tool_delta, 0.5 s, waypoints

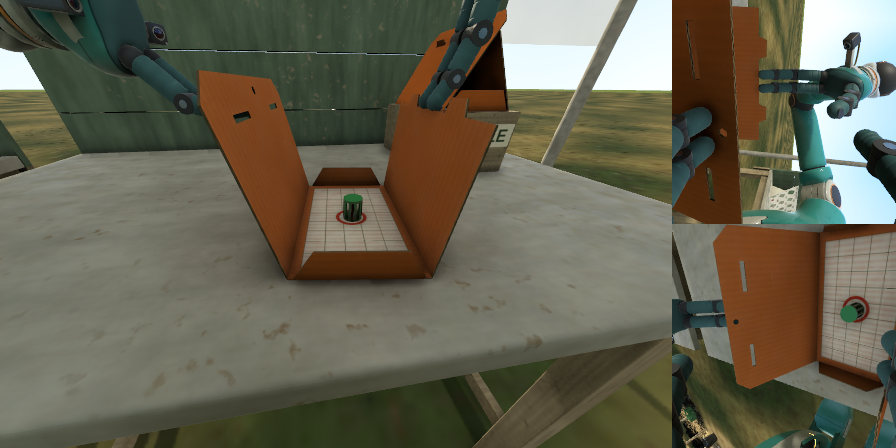R 45 -42 258, -67 75 -2, 75 67 2, 126, tips 0 -75 145, 12 75 146, -12 75 146. L -88 -41 255, 99 10 1, 10 -99 0, 100, tips 0 59 145, 12 -58 146, -12 -59 147. Base. Head 0 32. Camera 968, 0 52 85, 100 0 0

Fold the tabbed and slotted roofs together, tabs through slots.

R500509485541500500500t500500500i500501500m500500500 L500493528488500500499t500500500i500500500m500501500 B500500500
